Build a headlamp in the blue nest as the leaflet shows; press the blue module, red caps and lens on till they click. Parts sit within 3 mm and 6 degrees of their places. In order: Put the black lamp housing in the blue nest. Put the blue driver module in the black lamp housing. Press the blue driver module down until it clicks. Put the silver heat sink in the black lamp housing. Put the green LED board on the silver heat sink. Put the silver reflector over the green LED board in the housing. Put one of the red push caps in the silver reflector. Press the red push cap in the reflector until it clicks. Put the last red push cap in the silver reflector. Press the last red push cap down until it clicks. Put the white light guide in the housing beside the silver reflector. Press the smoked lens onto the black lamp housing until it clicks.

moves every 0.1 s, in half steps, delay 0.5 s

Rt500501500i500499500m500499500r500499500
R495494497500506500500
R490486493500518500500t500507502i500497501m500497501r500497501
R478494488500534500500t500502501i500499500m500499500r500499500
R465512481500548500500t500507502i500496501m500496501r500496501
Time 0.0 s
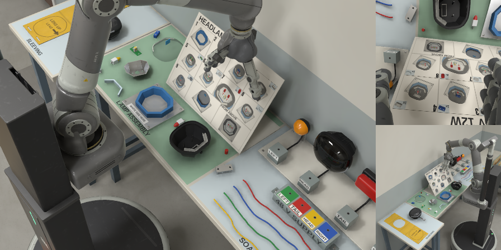C550 R539763519500600500434500575152t500408676i530590678m500590678r470590678e453662483

R456534475500560500500t500501500i500499500m500499500r500499500
R450548471500566500500t500507502i500497501m500497501r500497501
R448556469500566500500t500496498i500502499m500502499r500502499
R446562470500564500500t500502500i500498500m500498500r500498500
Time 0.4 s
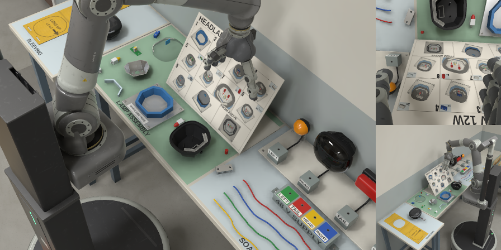C550 R537761518500600500445500583152t500412677i530588679m500588679r470588679e450661483

R448564469500562500500t500508502i500495501m500495501r500495501
R448568471500562500500t500497498i500501499m500501499r500501499
R451570472500562500500
R453572472500560500500
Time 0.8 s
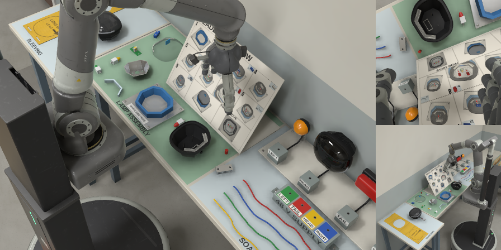C550 R526771512500600500490500600147t500415678i530586679m500586679r470586679e443659481

R457568475500556500500t500496499
R465564481500548500500
R475554486500534500500
R485542492500516500500
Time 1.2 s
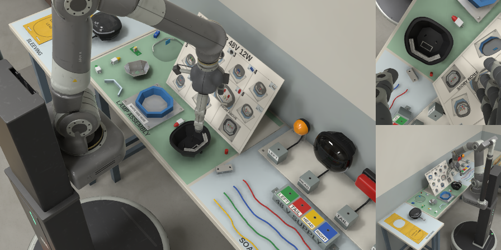C550 R515786505500600500538500593147t500415677i530585679m500585679r470585679e439658479

R493526496500504500500
hold
hold
R501502502
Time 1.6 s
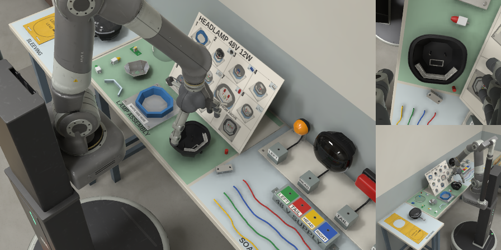C550 R507801501500600500568500573152t500411676i530587678m500587678r470587678e443659480

R504520507
R505538511
R503544510
R501538504
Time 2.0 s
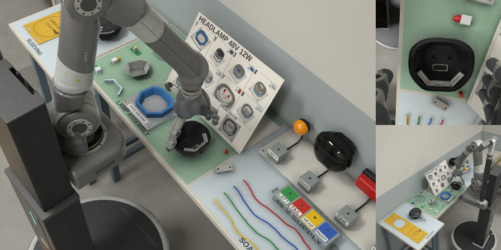C550 R506804500500600500570500572152t500411676i530587678m500587678r470587678e445659481

R500524500
R500512500
R500504500
hold
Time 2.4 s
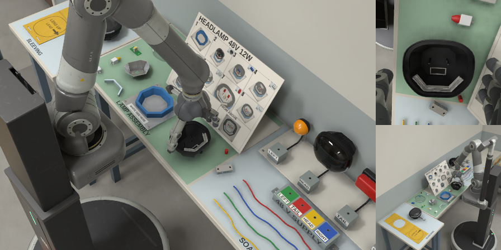C550 R507811502500600500570500572152t500411676i530587678m500587678r470587678e452661484

R500500500
hold
Rt500504500i500495500m500495500r500495500
Rt500512500i500488500m500488500r500488500
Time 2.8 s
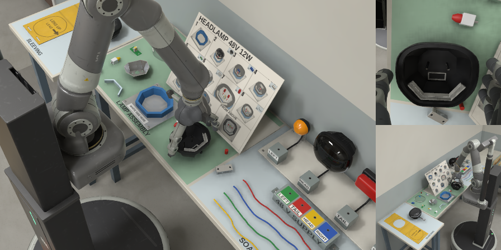C550 R507814502500600500569500572152t500411676i530587678m500587678r470587678e455663485

Ri500488500m500488500r500488500
Rt500510500i500488500m500488500r500488500
Rt500503500i500495500m500501500r500495500
Rt500494500i500495500r500495500
Rt500500501i500499500m500497501r500499500
Rt500508502i500496501m500492501r500497501
Rt500516503i500493501m500489501r500494501
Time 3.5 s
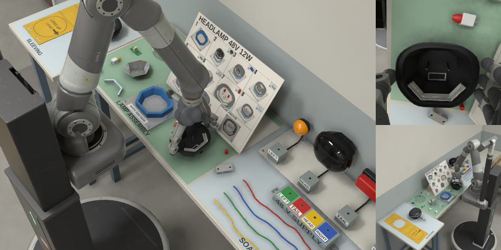C550 R507814502500600500569500572132t500420676i530575678m500576678r470575678e455663485

Rt500515503i500492501
Rt500516502i500489501m500487501r500492500
Rt500517502i500489501
R498496501
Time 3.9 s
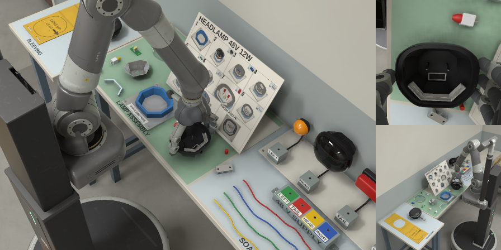C550 R507814502500600500569500572134t500418676i530571678m500575678r470570678e455663485

R495482505500508500500
R490468515500518500500
R479462529500536500500
R468460542500554500500
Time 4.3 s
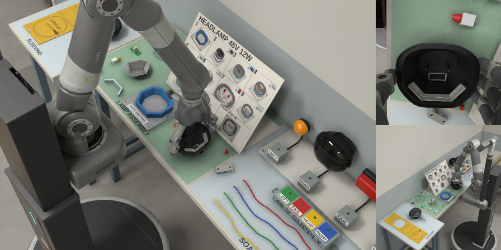C550 R507815502500600500569500572130t500420676i530569678m500573678r470567678e455663485

R461464555500564500500
R455468563501568502500
R452472566502570501500
R453474567502570499500
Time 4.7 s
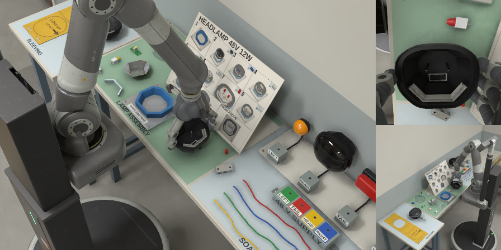C550 R504809506500600500580500560129t500421676i530569678m500573678r470567678e449661484

R452480566500568500500
R454484565501568502500
R455486567502568501500
R454490565502568501500
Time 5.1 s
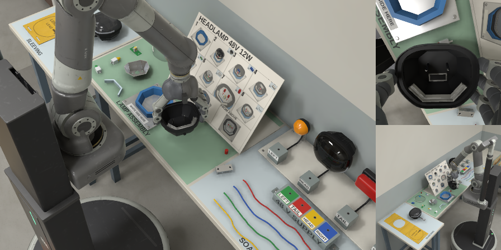C550 R495801519500600500599500513129t500421676i530569678m500573678r470567678e439659483

R455496563501566502500
R462502557501562502500
R469512544502552501500
R479520529502532499500
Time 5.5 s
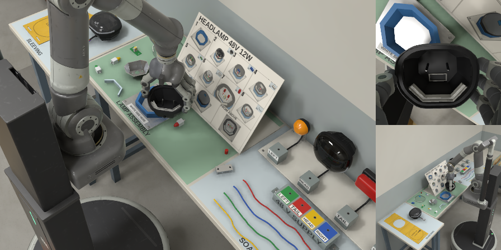C550 R485797534500600500592499462129t500421676i530569678m500573678r470567678e435658484

R490520515500514500500
hold
R500500500502502499500
R499498498
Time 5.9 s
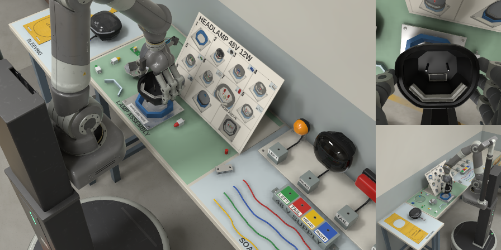C550 R476798546500600500565500424129t500421676i530569678m500573678r470567678e437659488

hold
R502508499499502502500
R502522499497508503500
R502520499497510503500
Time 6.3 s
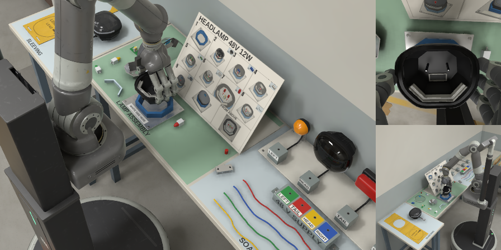C550 R475801548500600500560500420129t500421676i530569678m500573678r470567678e438660491

R500492500499508502500
R500474500
hold
R500518500
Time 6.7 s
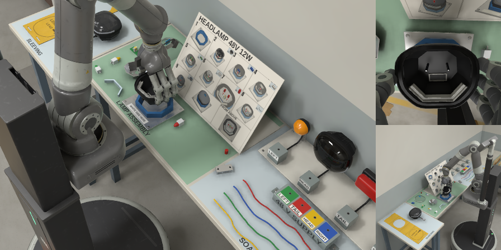C550 R475803548499600499558500418129t500421676i530569678m500573678r470567678e440660493

R500564500498500501500
R500574500
R500542500
hold
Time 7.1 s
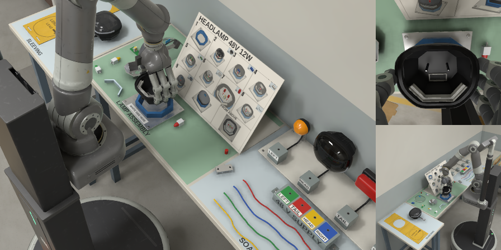C550 R475801548498600498555500416129t500421676i530569678m500573678r470567678e439660492

hold
hold
hold
R500500500i500494501r500495501
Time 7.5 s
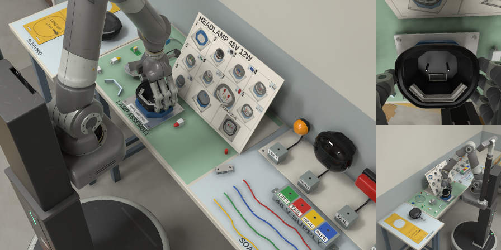C550 R475812548497600497555499416129t500421676i530569678m500573678r470567678e446663500

Rt500512503i500500501m500491502r500502501
Rt500504503i500514499m500501503r500516499
Rt500494502i500542488m500509502r500544488
Rt500484498i500542486m500510501r500550481
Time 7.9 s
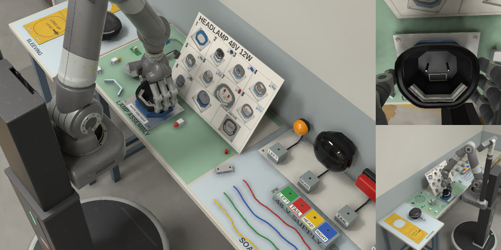C550 R475812548498600498555499416129t500421676i530569678m500573678r470567678e446663500

Rt500488498i500536482m500511499r500533485
Rt500492498i500520487m500509498r500515490
Ri500511491r500508493
Ri500505496
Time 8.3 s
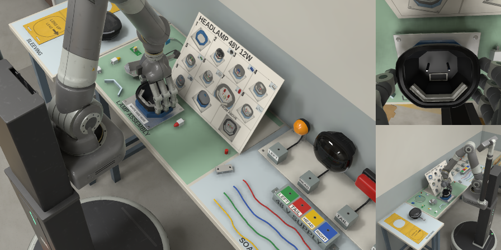C550 R475812548498600498555499416134t500420678i530586677m500577680r470586677e446663500

R500498500m500501500
R500484500r500503497
R500468500
R500454500
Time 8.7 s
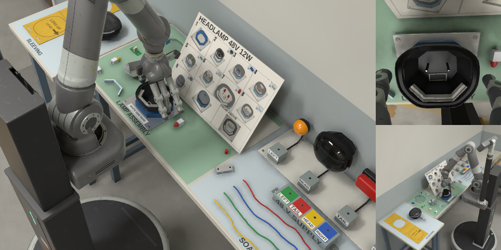C550 R475812548498600498555499416152t500408676i530623658m500590678r470622659e446663500

R500450500
R500468500
R500490500
R500500500
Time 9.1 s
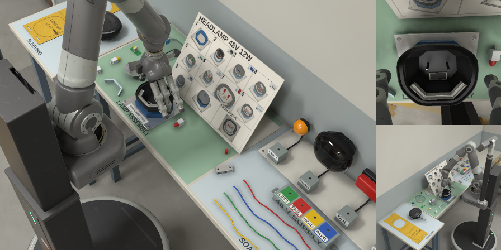C550 R475809548498600498555499416152t500407675i530625657m500591678r470622659e444662498

hold
Ri500496503m500498499r500499501
Rm500497499r500491507
Rm500496500r500484512
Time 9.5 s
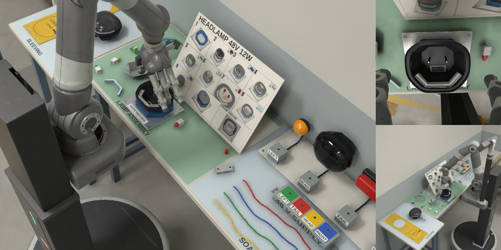C550 R475802548498600498555499416152t500407675i530625657m500591678r470622659e440660493

Rm500493500r500485510
Rm500492501r500477513
Rm500492501r500476512
Rm500491500r500475511
